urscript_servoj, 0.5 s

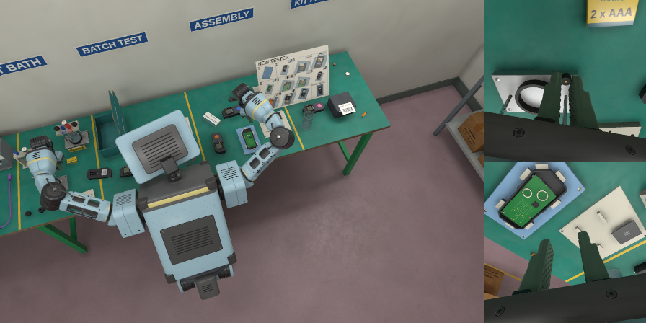R joints 24 124 27 101 115 -103 -38, 444 -459 143, -12 -22 -97, 88 -48 0, 30. L joints 7 124 20 73 -61 92 -19, 504 580 65, -14 5 -99, -26 -97 -1, 11. Torso joints 202. Base. Camera -576 -110 1733, 44 -12 -89, -30 -95 -1
servoj([0.4129, 2.1715, 0.4785, 1.7698, 2.0096, -1.7967, -0.6609]) # right
rq_move(185) # right
servoj([0.1299, 2.1598, 0.3440, 1.2657, -1.0692, 1.6022, -0.3323]) # left
rq_move(230) # left
set_torso([0.202])
set_base([0.000, 0.000, 0.0000])

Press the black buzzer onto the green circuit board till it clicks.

servoj([0.4131, 2.1718, 0.4787, 1.7708, 2.0099, -1.7966, -0.6599]) # right
servoj([0.4136, 2.1058, 0.3700, 1.5907, -1.1243, 1.7474, -0.4121]) # left
rq_move(236) # left
